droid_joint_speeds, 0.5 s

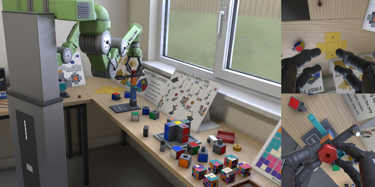R joints -19 33 73 2 127 138 -154, 600 -23 254, 0 0 -100, 50 -86 0, 26, tips 18 -21 146, 18 21 147, -18 21 147, -18 -21 147. L joints 15 -2 90 44 120 147 -12, 565 328 309, 33 9 -94, 42 88 23, 26, tips 19 21 146, 18 -21 146, -18 -21 147, -18 21 146. Torso joints 660. Base. Camera -825 -1107 680, 77 56 -31, 59 -81 3

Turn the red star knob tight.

[0.00, -0.03, -0.09, 0.18, -0.09, 0.12, 0.64, 1.00, 0.000, 0.020, -0.010, 0.000, -0.037, -0.015, 0.000, -0.037, -0.015, 0.000, 0.036, -0.015, 0.00, 0.00, 0.00, 0.00, 0.00, 0.00, 0.00, 0.79, 0.000, 0.000, 0.000, 0.000, 0.000, 0.000, 0.000, 0.000, 0.000, 0.000, 0.000, 0.000, 0.000, 0.000, 0.000, 0.000]
